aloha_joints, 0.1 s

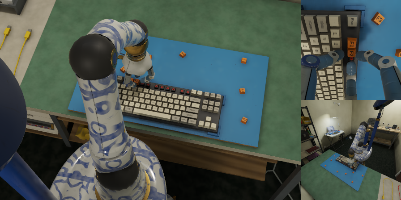R joints -30 17 -27 125 13 40 24, 417 39 919, 0 1 -100, 87 -49 -1, 20, tips 0 -23 147, 15 10 147, -11 7 147. Torso joints 524. Base. Camera -254 -189 2132, 44 13 -89, 22 -97 -3
[-0.518, 0.304, -0.466, 2.184, 0.222, 0.698, 0.415, 0.14, 0.000, -0.023, 0.147, 0.015, 0.010, 0.147, -0.011, 0.007, 0.147, 0.524, 0.000, 0.000, 0.000]

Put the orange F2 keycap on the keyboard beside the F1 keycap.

[-0.525, 0.290, -0.471, 2.178, 0.210, 0.716, 0.426, 0.15, 0.000, -0.020, 0.147, 0.015, 0.010, 0.147, -0.014, 0.009, 0.147, 0.524, 0.000, 0.000, 0.000]
